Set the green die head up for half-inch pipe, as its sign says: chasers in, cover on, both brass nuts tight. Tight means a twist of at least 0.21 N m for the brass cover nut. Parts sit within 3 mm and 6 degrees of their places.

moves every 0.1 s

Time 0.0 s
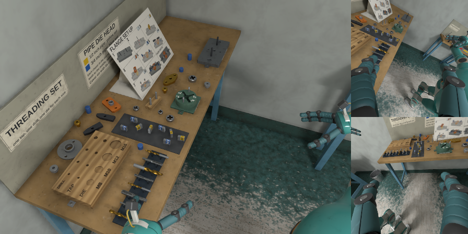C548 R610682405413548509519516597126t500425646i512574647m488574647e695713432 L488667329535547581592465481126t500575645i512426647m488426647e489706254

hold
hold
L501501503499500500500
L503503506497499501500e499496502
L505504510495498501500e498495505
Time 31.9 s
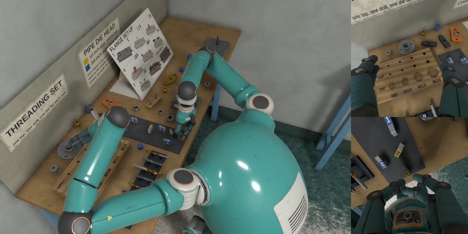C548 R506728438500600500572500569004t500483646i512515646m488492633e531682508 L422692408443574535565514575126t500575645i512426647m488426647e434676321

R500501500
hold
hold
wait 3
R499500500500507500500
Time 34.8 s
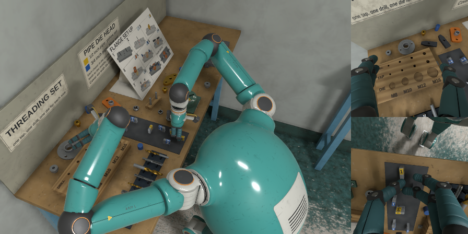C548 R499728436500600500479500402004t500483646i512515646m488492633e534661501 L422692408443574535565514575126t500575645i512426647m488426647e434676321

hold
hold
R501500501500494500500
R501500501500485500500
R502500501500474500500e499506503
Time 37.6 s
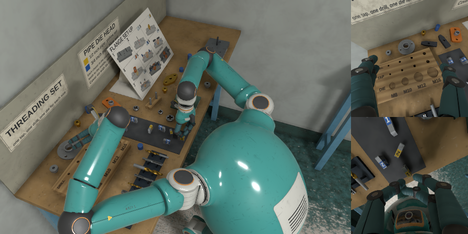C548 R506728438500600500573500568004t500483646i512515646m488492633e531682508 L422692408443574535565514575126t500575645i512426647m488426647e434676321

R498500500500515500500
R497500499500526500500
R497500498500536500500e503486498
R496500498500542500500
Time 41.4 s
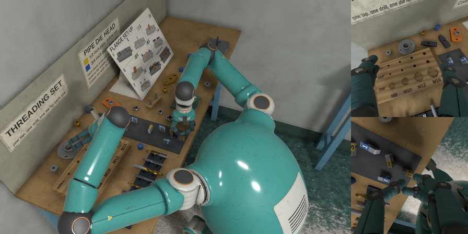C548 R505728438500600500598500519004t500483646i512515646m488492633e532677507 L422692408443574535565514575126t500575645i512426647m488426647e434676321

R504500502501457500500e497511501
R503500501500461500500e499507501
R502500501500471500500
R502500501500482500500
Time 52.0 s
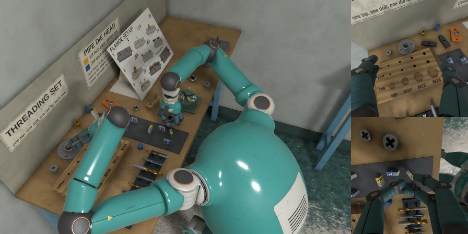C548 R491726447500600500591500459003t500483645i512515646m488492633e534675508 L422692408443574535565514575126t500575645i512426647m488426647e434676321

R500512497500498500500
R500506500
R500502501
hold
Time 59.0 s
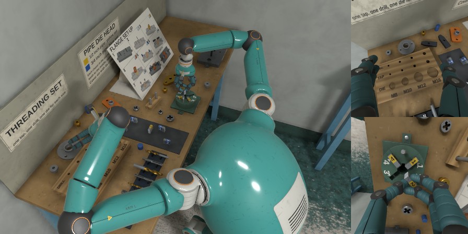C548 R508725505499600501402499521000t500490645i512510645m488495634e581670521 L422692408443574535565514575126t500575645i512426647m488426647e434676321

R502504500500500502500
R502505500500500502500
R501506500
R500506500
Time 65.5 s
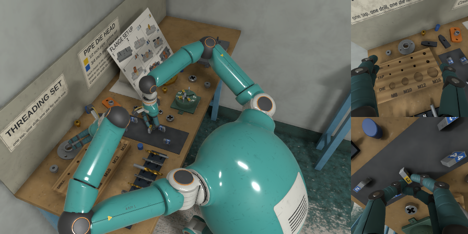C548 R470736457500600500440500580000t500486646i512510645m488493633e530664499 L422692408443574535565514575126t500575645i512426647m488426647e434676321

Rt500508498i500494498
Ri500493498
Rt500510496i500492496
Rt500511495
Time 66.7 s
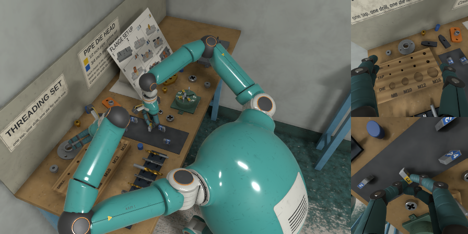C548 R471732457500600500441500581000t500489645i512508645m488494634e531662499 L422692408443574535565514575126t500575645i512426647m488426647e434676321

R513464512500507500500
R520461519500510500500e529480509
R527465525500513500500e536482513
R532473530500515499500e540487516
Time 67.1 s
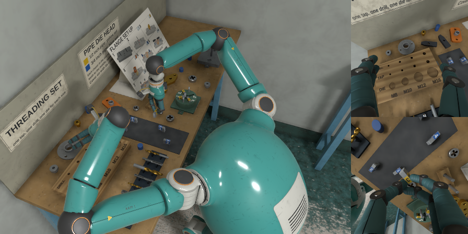C548 R479716465499600500453500588000t500489645i512508645m488494634e543655503 L422692408443574535565514575126t500575645i512426647m488426647e434676321

R537484535500518499500e544496520
R540493538500520499500e546508525
R541498540500521500500
R541500540501521500500
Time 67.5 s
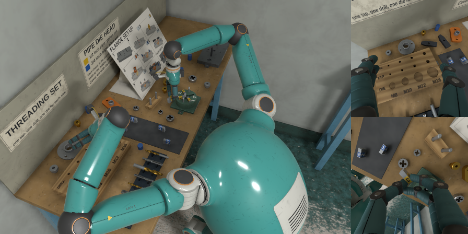C548 R496711481499600499481500598000t500489645i512509645m488494634e564656513 L422692408443574535565514575126t500575645i512426647m488426647e434676321

R542501539501521499500
R541502538500521499500
R536507534500518499500
R529513528500515500500
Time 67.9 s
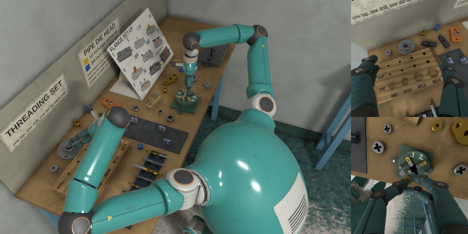C548 R514713497500600500511500599000t500489645i512509645m488494634e585662518 L422692408443574535565514575126t500575645i512426647m488426647e434676321

R518517518500510500500
R509519509500505499500e511505501
R503518503
R500515500501500500500
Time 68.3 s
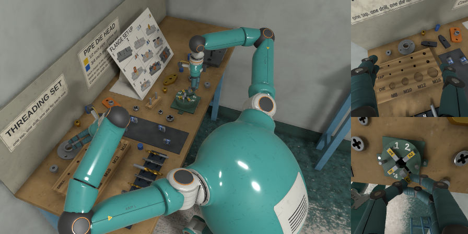C548 R519721502500600499521500598000t500489645i512509645m488494634e592665518 L422692408443574535565514575126t500575645i512426647m488426647e434676321

R499511500
R500506500
R500503500
hold
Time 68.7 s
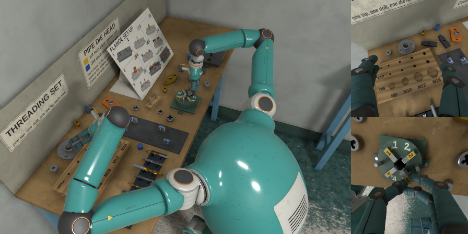C548 R519724502500600500521500598000t500489645i512509645m488494634e592666519 L422692408443574535565514575126t500575645i512426647m488426647e434676321

hold
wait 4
R500500499500500501500
R500501499500501502500
R500503500500501503500
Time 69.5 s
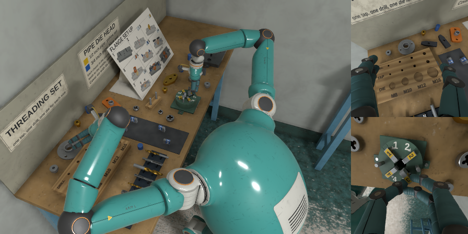C548 R519724501499600500521500598000t500489645i512509645m488494634e593666519 L422692408443574535565514575126t500575645i512426647m488426647e434676321

R500504500500501503500
R500505500
R500506500
R500507500
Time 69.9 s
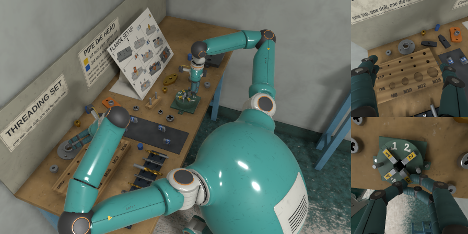C548 R519727501496600500522501598000t500489645i512509645m488494634e594667519 L422692408443574535565514575126t500575645i512426647m488426647e434676321

R501506500
R501504500
R500503500
hold
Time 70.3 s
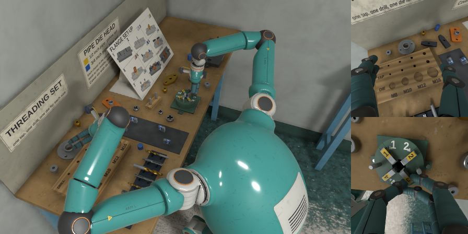C548 R519729501496600500522501598000t500489645i512509645m488494634e594668519 L422692408443574535565514575126t500575645i512426647m488426647e434676321

Ri500494498
hold
hold
Rt500495499i500503499
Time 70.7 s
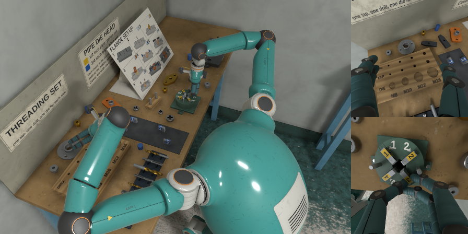C548 R519729501496600500522501598000t500489645i512509645m488494634e594668519 L422692408443574535565514575126t500575645i512426647m488426647e434676321

Rt500496499
Rt500496499i500503499
Rt500495500i500504500
Rt500495500i500504500
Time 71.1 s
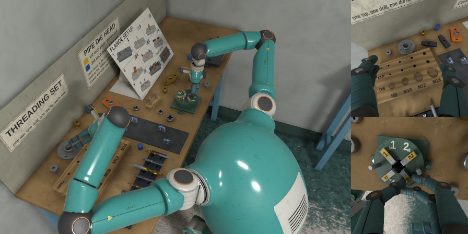C548 R519729502496600500522501598001t500484644i512513644m488492633e594668519 L422692408443574535565514575126t500575645i512426647m488426647e434676321

Rt500497501i500503501
Rt500500501
Rt500503502
hold
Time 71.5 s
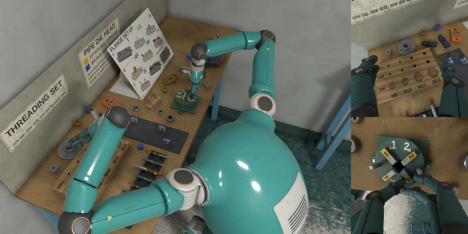C548 R519729501496600500522501598003t500483645i512516645m488492633e594668519 L422692408443574535565514575126t500575645i512426647m488426647e434676321

Rt500503502
Rt500504501
Rt500504499
R501502502t500504498 L500500502t500496500i500504500m500504500
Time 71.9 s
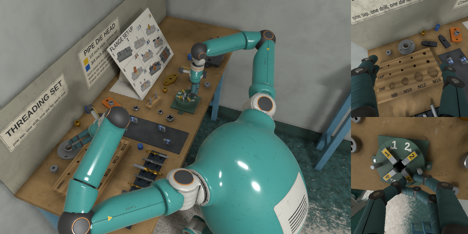C548 R519728501496600500522501598001t500486646i512516645m488492633e594668519 L422692408443574535565514575126t500575645i512426647m488426647e434676321

R501499502t500500498 L501502509497503500500t500488500i500512500m500512500
R501493501t500497499 L502504518494506500500t500488500i500512500m500512500
R500483502501501500500 L502507532489511500500t500490500i500511500m500511500
R502475505502502500500i500499501 L503510544484516499500t500493500i500511500m500511500
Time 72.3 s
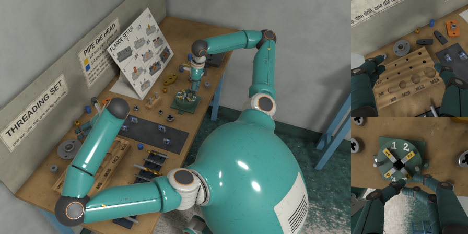C548 R520723502496600501523500597003t500483645i512516645m488492633e595667519 L423694418448579533574522564104t500561646i512440647m488440647e429678332

R505470514504506501500 L501513549481521499500t500494500i500511500m500511500
R509468524507510503500i500499501 L497514546481524499500t500495500i500511500m500511500e491501551
R514471534511515504500t500500501 L489515536480527498500t500494500i500511500m500511500e497497536
R518477542513518505500 L481517526479531496500t500493500i500510500m500510500e498501526
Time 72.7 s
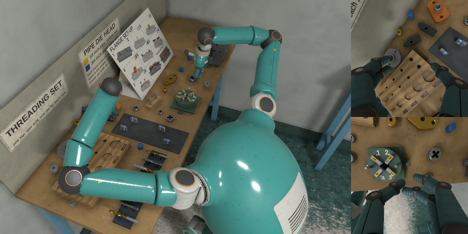C548 R524710514493599514540490591003t500483645i512515646m488491633e600666517 L420701436462589523592533523083t500554646i512454647m488454647e424679355

R518482548514520507500 L475519519479534495500t500492500i500504500m500504500e498506523
R519485550515521508500 L471520515480536494500t500491500i500504500m500504500e499506522
R519487550515521510500 L469519509483536493500t500491500
R520487550515520511500 L467519501485535493500t500497500i500506500m500506500
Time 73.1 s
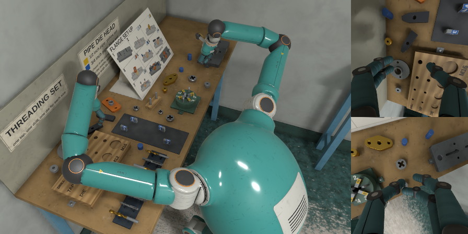C548 R533704537488592538568479571003t500483646i512515646m488491633e610671515 L408710442482598512591521465068t500544646i512459647m488459647e423681365

R520486550515520512500 L464521487488531493500t500501500i500501500m500501500
R519486550514519514500 L462522477491528493500t500497499i500503499m500503499
R519487550514518515500 L462523470493525493500t500497500i500498500m500498500
R519487550514517516500 L465523471494521494500t500498500
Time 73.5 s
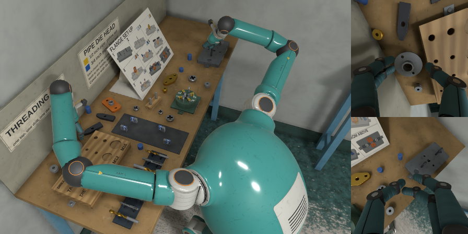C548 R542698559484578560588484544003t500483646i512515646m488491633e620676512 L393720432496600503571505430065t500542646i512460647m488460647e422686365

R518488547513515516500 L474521478496515496500i500498500m500498500
R516489541511513515500 L484519487497510498500
R511492529508509511500 L493514494498505499500
R507496517505505506500 L498510498
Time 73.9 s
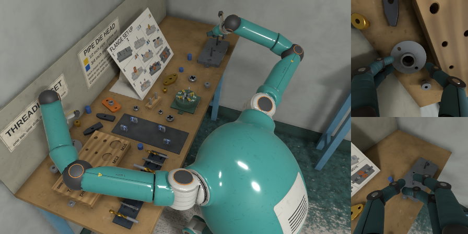C548 R548693575482566573596496527003t500483646i512515646m488491633e625679509 L387727427500600500561500421066t500542646i512459647m488459647e422689364

R503499508502502503500
R501499502501501501500
R500500500
hold
hold
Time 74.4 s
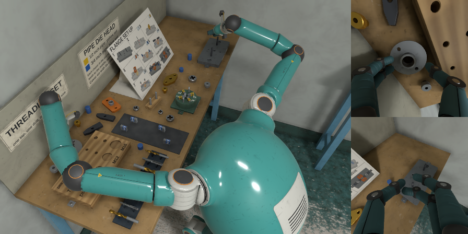C548 R549693576482564575597497526003t500483646i512515646m488491633e626679509 L387728427500600499562500421066t500542646i512459647m488459647e422690364

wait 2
L499503500t500495500i500505500m500505500
L498506500
L497510499500499500500i500505500m500505500
L497512499t500497499
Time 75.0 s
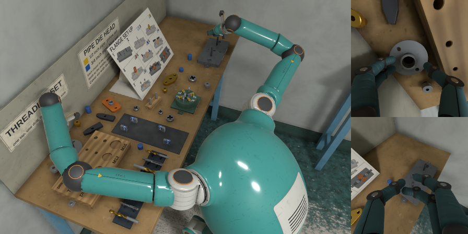C548 R548693576482564575597497526003t500483646i512515646m488491633e626679509 L386730426500600499562500422058t500538646i512463647m488463647e422691364

L498512499t500491498i500507499m500507499
L499511500t500497500i500502500m500502500e500501497
L500509500t500501500i500499500m500499500
L500505500
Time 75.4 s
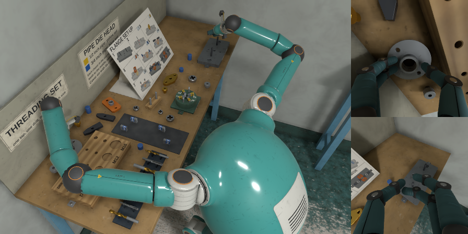C548 R548693576482564575597497526003t500483646i512515646m488491633e626679509 L385735426500600500562500422050t500534645i512467646m488467646e421692363

Li500498500m500498500
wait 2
Lt500496500i500504500m500504500
Lt500488500i500512500m500512500
hold
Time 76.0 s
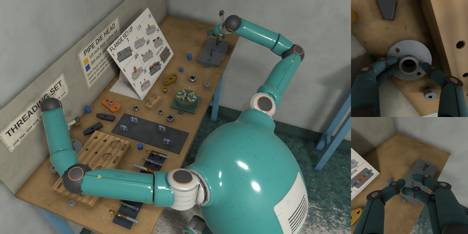C548 R548693576482564575597497526003t500483646i512515646m488491633e626679509 L385735426500600499562500422046t500532645i512469646m488469646e421692363

Lt500499500i500501500m500501500
Lt500494498i500504499m500504499
Lt500483495i500512497m500512497
Lt500474490i500519494m500520494
Lt500476491
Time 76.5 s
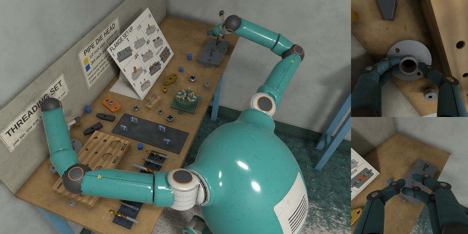C548 R548693576482564575597497526003t500483646i512515646m488491633e626679509 L385735426500600499562500422034t500526645i512474646m488474646e421692363

Lt500475491i500520494m500520494
L500500500t500476491
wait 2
L500495500
L500490500
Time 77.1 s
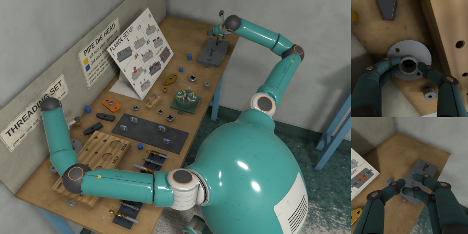C548 R548693576482564575597497526003t500483646i512515646m488491633e626679509 L385735426500600499562500422034t500525645i512475646m488474646e421692363

L501479501
L503470502
L510461505
L518458509e505478506
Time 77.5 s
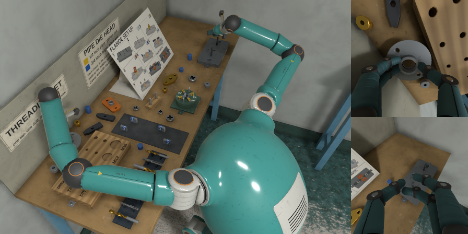C548 R548693576482564575597497526003t500483646i512515646m488491633e626679509 L388722428500600500562500422034t500525645i512475646m488474646e422688365

L528458514500502500500e507471506
L536462517e509467505
L544473520500502500500e508475504
L550483523501503500500e505485507
